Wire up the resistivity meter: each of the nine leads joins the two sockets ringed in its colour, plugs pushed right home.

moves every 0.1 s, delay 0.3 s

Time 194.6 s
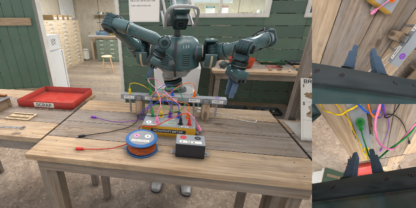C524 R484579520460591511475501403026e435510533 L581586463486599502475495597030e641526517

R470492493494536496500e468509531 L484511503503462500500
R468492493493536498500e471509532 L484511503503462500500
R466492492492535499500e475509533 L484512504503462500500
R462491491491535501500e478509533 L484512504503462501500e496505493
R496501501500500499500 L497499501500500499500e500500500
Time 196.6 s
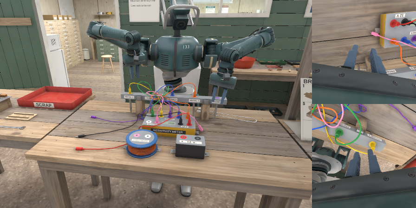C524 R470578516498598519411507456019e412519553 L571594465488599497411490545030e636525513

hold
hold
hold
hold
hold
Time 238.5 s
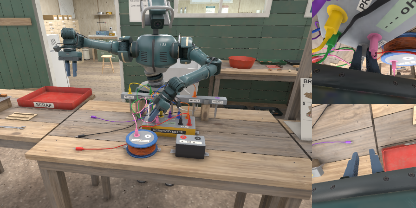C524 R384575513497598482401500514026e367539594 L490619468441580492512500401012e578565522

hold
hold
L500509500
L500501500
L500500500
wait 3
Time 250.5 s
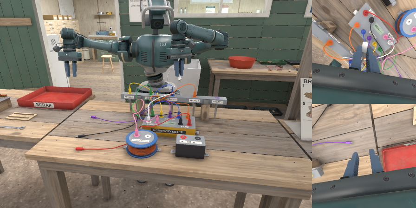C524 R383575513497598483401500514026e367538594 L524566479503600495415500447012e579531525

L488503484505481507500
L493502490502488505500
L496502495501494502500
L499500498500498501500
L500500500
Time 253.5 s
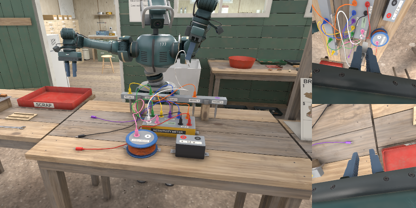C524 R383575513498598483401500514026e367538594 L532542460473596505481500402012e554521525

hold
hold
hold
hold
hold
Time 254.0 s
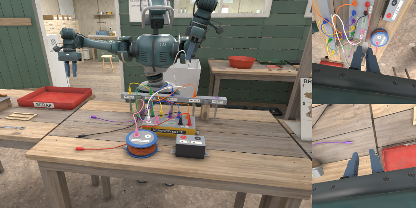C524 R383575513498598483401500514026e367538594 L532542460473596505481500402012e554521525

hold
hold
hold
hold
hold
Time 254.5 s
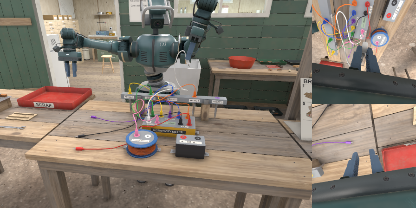C524 R383575513498598483401500514026e367538594 L532542460473596505481500402012e554521525

hold
hold
hold
hold
hold
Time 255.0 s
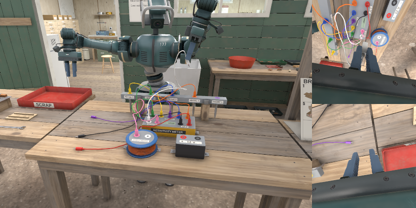C524 R383575513498598483401500514026e367538594 L532542460473596505481500402012e554521525

L499507498500498501500
L496515496500496504500
L492528491501492509500
L486538486502488514500
L480543481501484518500
L477542478500481520500
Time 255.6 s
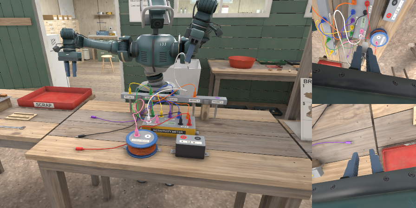C524 R383575513498598483401500514026e367538594 L531547459469595504485499401012e564525524

L473539475498478517500
L470537472498477513500
L466536471498477507500
L465537471499476502500
L463538478499478500500
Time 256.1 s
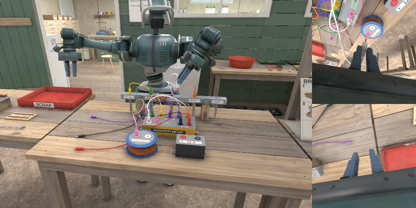C524 R384575513497598483401500514026e367538594 L519569447443581489519500402012e576542522

L462541485499480500500
L462543493500485500500
L463543498500490499500
L476543499
L490540500499498500500
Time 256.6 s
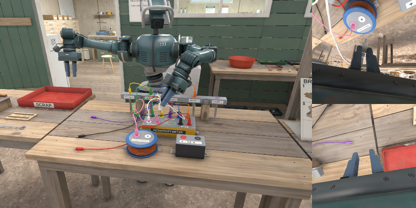C524 R383575513497598483401500514026e367538594 L500589436448579466555500416012e566550519

L499530500
L500518500
L500508500
hold
hold
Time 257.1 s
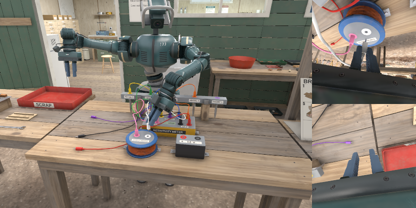C524 R384575513497598483401500514026e367538594 L491609436451578462561500420012e561558518

hold
L499501500
L497502500
L497504500
L498505500
L500506500
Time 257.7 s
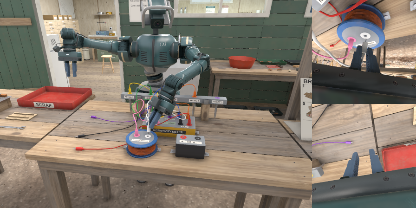C524 R383575513498598483401500514026e367538594 L491611436451579462560500420012e560559518

L500506500
L500506499
L500505500
L500505500
L500507500
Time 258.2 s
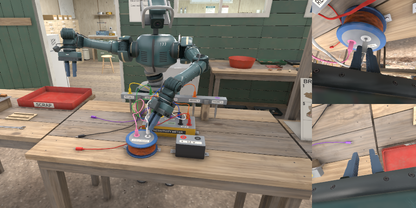C524 R383575513498598483401500514026e367538594 L490614436451579463560500420012e559560518

L500508500
L500509500
L500510500
L501511500
L501512500
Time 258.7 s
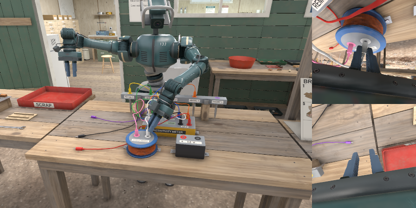C524 R383575513497598482401500514026e367538594 L490615436450578462561500420012e559561518

L501512500
hold
L501512501
hold
L501512501
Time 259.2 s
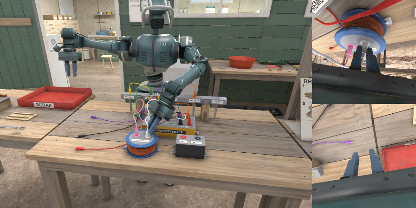C524 R383575513497598482401500514026e367538594 L490617436450577461561500420012e559563518

L501511501
L501506501
L501500501
L501499501
hold
hold
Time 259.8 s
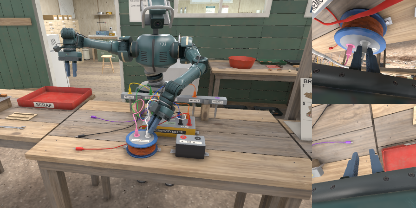C524 R383576513498598483401500514026e367538594 L490617435450578462560500420012e559562518

L501499501501500500514
hold
hold
hold
hold
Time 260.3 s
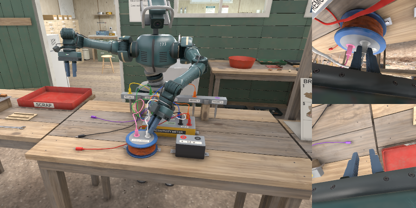C524 R383575513498598483401500514026e367538594 L490617436451579463561500420017e559562518

hold
L503494503
L508486508
L517473513
L524462518500501500500
L529454520501503498500
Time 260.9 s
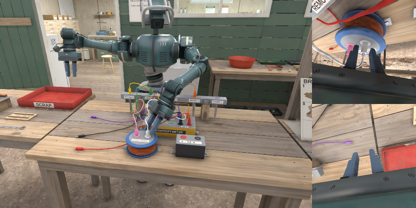C524 R383575513498598483401500514026e367538594 L491615437451579463560500420026e563560518

L530452519503507496500
L530452517505515493500
L532454515507522489500
L535460514507527486500
L539467514506529484500
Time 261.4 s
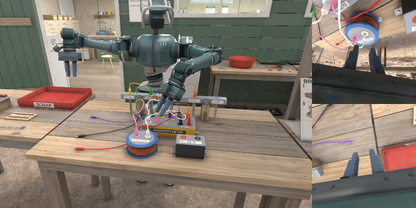C524 R383575513498598483401500514026e367538594 L505593446452581468555500416026e580546522

L545476512504530483500
L548483508502531482500
L551489505500531481500
L552492503498531481500
L554495501497531482500
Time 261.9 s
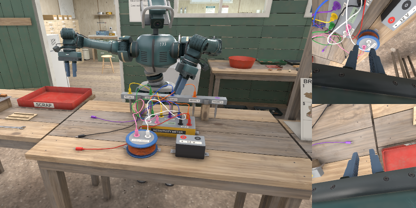C524 R383575513498598483401500514026e367538594 L526575453468595497508499400026e573537522

L556497499495530483500
L558499498493528485500
L558499498492525487500
L554500498493520490500
L545500497495513494500
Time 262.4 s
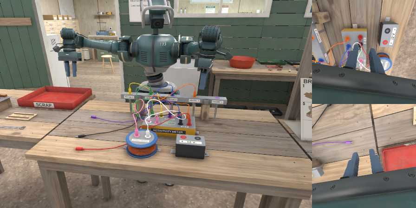C524 R383575513498598483401500514026e367538594 L555572454501600499453500412026e579532525

L531500498498506497500
L519500499
L509500499
hold
hold
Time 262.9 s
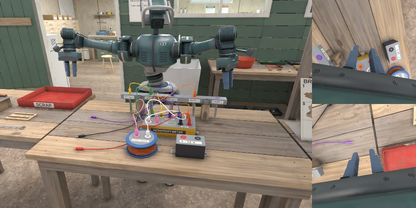C524 R383575513498598483401500514026e367538594 L579572453513599489432500427026e591533530

hold
B500502500
B502505500
B504510500
B506515500
B508520500
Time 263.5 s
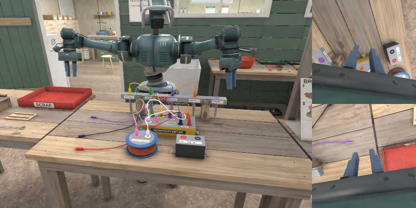C524 R384576513498598483401500514026e368538594 L580571452513599489432500427026e592533530

B511524500
B513528500
B514531500
B514534500
B515536500
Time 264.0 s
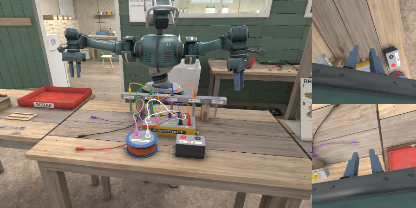C524 R393575507498598482401500514026e378538587 L590571447513599489432500427026e602533523

B516537500
B516537500
B516537500
B515536500
B515534501
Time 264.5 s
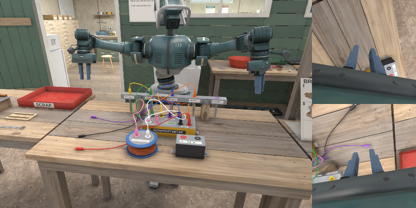C524 R411575496498598483401500514026e396538576 L607572436513599489432500427026e620533512

B514531501
B512528500
B510525499
B509520500
B507516500
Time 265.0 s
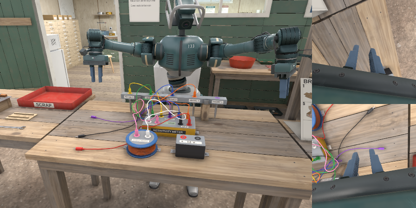C524 R428575485497598483401500514026e413538566 L625572425513599489432500427026e637533502

B505511500
B503506500
hold
hold
hold
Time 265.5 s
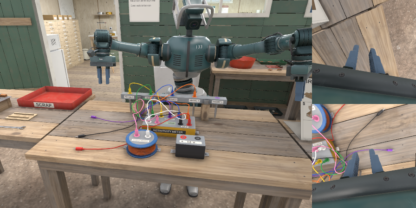C524 R436575480497598483401500514026e420538562 L633572420513599489432500427026e644533498

hold
hold
R499506495500500500513
R498513487499501500500
R497523475495508501500
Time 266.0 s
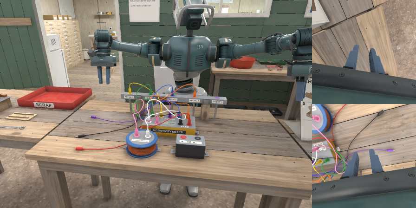C524 R436575480498598483401500514026e420538562 L633572420513599489432500427026e644533498

R496532465489516503500
R494536461484522505500
R492535460482526508500
R491534462482528510500
R491533464481529512500
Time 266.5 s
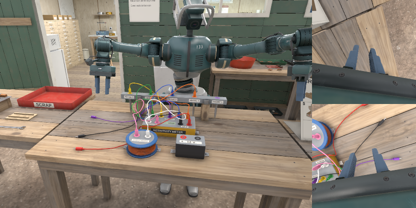C524 R434589466489595470406500534039e421541556 L633572420513599489432500427026e644533498

R490532466482529514500e519505459
R490533466484529516500
R489534466486529517500
R489536468489526517500
R490536472492520514500
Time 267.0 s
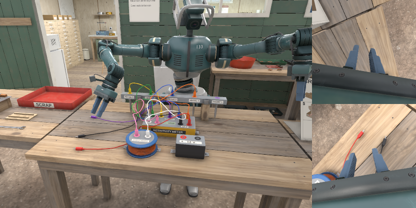C524 R429606447449576459436499577039e430544537 L633571420513599489432500427026e644533498

R492535478495513510500
R494527487497507505500
R496518494
R497508498
hold
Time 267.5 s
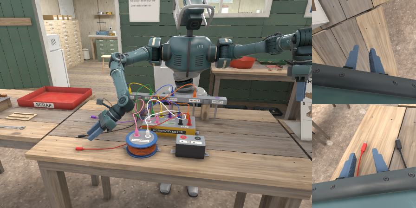C524 R425624434424558471464499593039e450560516 L633572420513599489432500427026e644533498

hold
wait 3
R499499500
hold
hold
hold
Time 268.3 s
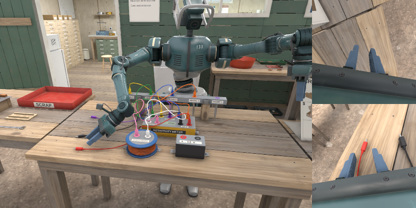C524 R424626433424558471464500593039e450562516 L633572420513599489432500427026e644533498

R495502499
R489505498
R484507496500500501500
R482508494
R484507494
R488507496
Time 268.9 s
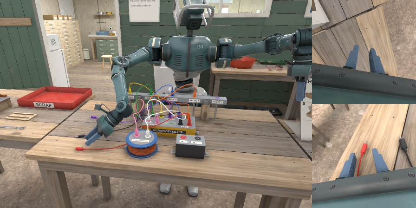C524 R420627433423557471464500593039e451563515 L633572420513599489432500427026e644533498

R493508497
R497509498
R499508499
R498506500
R499504500
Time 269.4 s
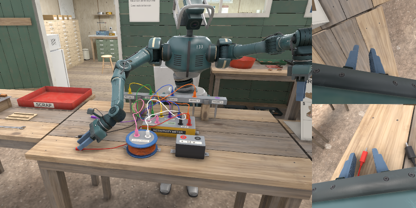C524 R414632430423557471464500593039e454568514 L633572420513599489432500427026e644533498

hold
hold
R501501500500500500461
hold
hold
hold
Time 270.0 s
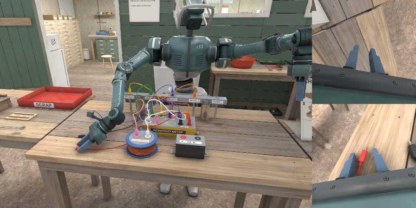C524 R413634430423557471464500593039e455570514 L633572420513599489432500427026e644533498

R499501501
hold
hold
hold
R501494501
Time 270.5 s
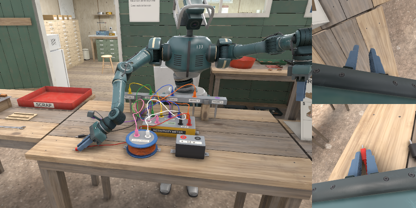C524 R414634430423557470464500593012e455570514 L633572420513599489432500427026e644533498

R504484501
R511467500501496498500
R518455500502490496500
R525450501504482492500e467456522 Le500500500
R530452502506476490500e468457528
R534454504508471489500
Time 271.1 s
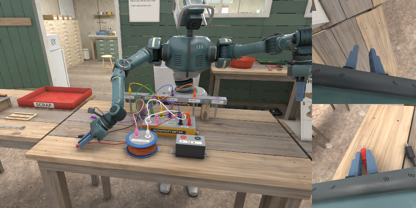C524 R417624430425558468460500592012e447559517 L633572420513599489432500427026e644533498

R536458505510468489500
R536462507511467489500
R537466509513466490500
R537469511514465492500
R537471512515465494500
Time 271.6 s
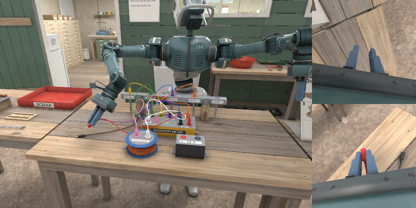C524 R434600432458575449422499562012e433542532 L633572420513599489432500427026e644533498

R537473514516465496500
R538476514516465498500
R539480514516464501500
R538484514516465503500
R538486513515465505500
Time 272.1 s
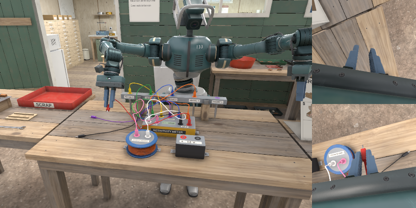C524 R454585439498591459400499503012e433537534 L633572420513599489432500427026e644533498

R538489513515465507500
R538490512514464509500
R538491510512465510500e535487476
R538493506511465512500
R538495502509465513500
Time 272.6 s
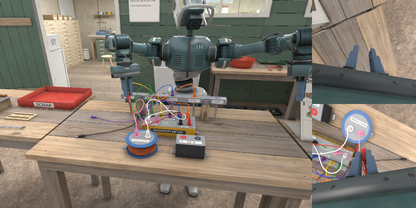C524 R474577447506599490419499441012e447532521 L633572420513599489432500427026e644533498

R537499495507466514500
R536504489505466515500
R536511486503466515500
R536517484501467515500
R532519485499470513500
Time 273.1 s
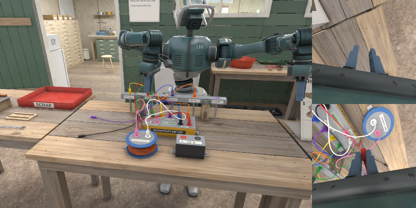C524 R495575448483598505471500404012e470529510 L633572420513599489432500427026e644533498

R527517487499475511500
R518513491499483507500
R512509494498490504500
R505504497499495502500
R502501499
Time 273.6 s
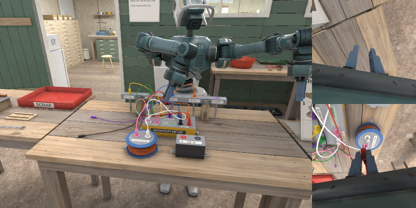C524 R512583441460591491524501403012e488532505 L633572420513599489432500427026e644533498

hold
hold
R504502498499497501500
R509506495498493502500
R519512490497487505500
